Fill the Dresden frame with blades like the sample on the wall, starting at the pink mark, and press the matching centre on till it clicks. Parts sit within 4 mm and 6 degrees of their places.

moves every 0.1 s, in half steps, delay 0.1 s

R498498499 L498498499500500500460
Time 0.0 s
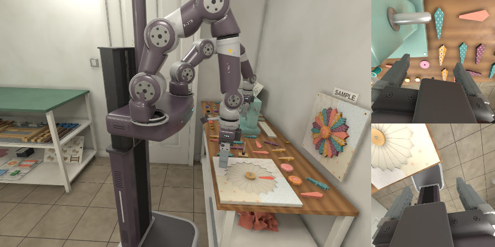C522 R535594402499600500472500404094e514470404 L598600549500600500472500404094e554492528

R498482499 L498492499500500500460
R496456499 L496484499500500500460
R495424493 L493474502500494500476
R493394483500502500500 L492466506500486500500
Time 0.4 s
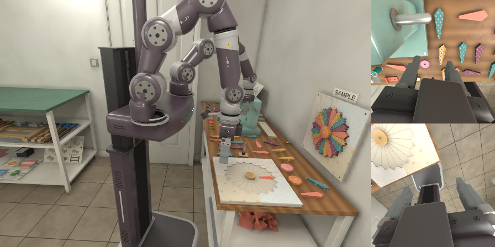C522 R535584402500600500472500404094e506463404 L597597549500600500474500404040e553490527

R486388464500506500500 L488466516500472500500
R480402441500510500500 L482472527500454500500
R476432421502514501500 L477482536500438500500
R468470409500516503500 L475492542500428500500
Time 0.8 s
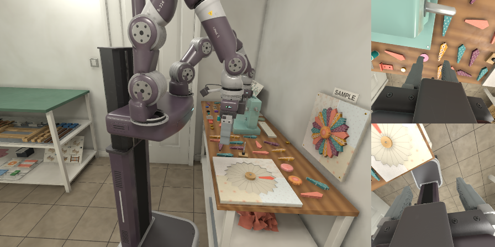C522 R532564390501600501465501406094e487454401 L594591555500600500506500400040e549487530

R460492399499518502500 L475498542502428501500
R453498401497518500500 L477498536502436501500
R445500405497518500500 L479498527500450500500
R435500410497518503500 L484498518500468500500
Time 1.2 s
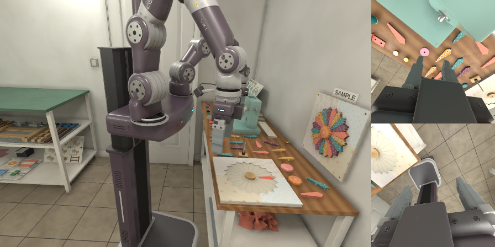C522 R522563370501600501453501412094e483454395 L589591563500600499552500415040e547487535

R426500418497518503500 L491496508501484498500
R419500425499518502500 L496496502
R409502437499518502500
R401502452497516503500 L498498499502500501500
